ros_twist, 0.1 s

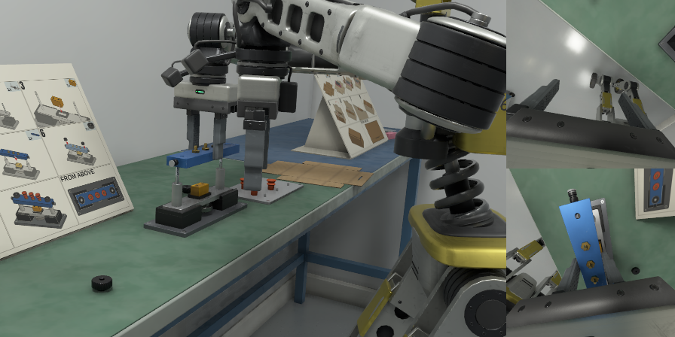R 412 7 129, 0 0 -100, 92 -39 0, 40. L 301 292 166, 0 0 -100, 0 -100 0, 110. Base. Camera 255 1020 331, 7 -97 -22, -100 -8 5

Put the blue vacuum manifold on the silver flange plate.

right_twist: {linear: {x: 0.028, y: -0.042, z: -0.014}, angular: {x: 0.00, y: 0.00, z: 0.00}}
right_gripper: {position: 0.030}
left_twist: {linear: {x: 0.000, y: 0.000, z: 0.000}, angular: {x: 0.00, y: 0.00, z: 0.00}}
left_gripper: {position: 0.110}
cmd_vel: {linear: {x: 0.000, y: 0.000}, angular: {z: 0.00}}
